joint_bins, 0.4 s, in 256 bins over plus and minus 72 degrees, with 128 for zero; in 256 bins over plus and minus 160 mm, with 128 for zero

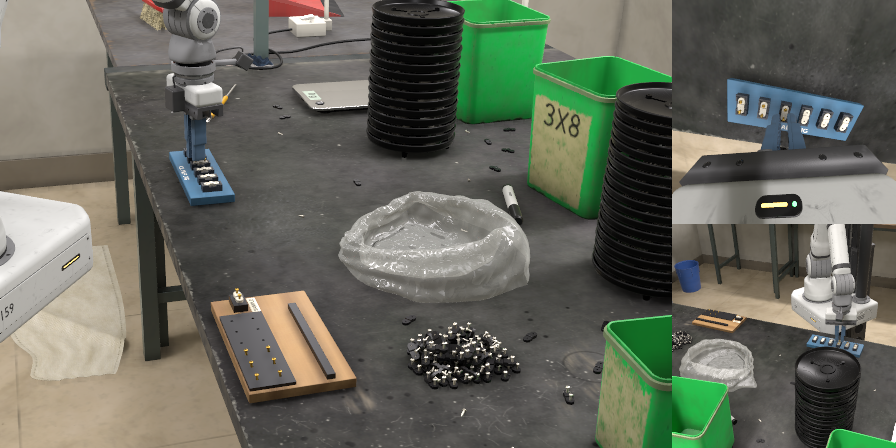R joints -65 19 121 0 40 -167, 242 392 806, 0 -1 -100, 79 -62 0, 9. Torso joints 356. Camera 919 -1003 1385, -27 87 -42, 95 31 3

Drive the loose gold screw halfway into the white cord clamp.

128 128 128 128 128 127 1 128
